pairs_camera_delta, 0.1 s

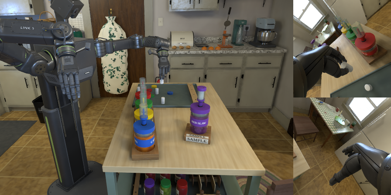R -242 -25 737, 3 92 39, 32 37 -87, 81, tips 13 -10 103, 18 89 104, 3 90 105, -11 90 102, -24 88 86. L 88 -120 1259, 3 92 39, -3 -39 92, 15, tips 13 -23 104, 21 -51 106, 5 -51 105, -8 -36 47, -18 -35 43. Base. Camera 1447, -2 -92 -39

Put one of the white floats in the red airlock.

R: position x=+0 y=+0 z=+0 | L: position x=-46 y=-32 z=-52 rotation rx=+0.4 ry=+0.0 rz=+0.1 grip=-14 thumb thumb_x=+2 thumb_y=-13 thumb_z=-4 index index_x=-2 index_y=+8 index_z=-3 middle middle_x=+0 middle_y=+4 middle_z=-1 ring ring_x=+0 ring_y=+0 ring_z=+0 little little_x=+0 little_y=+0 little_z=+0 | base forward=+0 left=+0 turn_left=+0.0
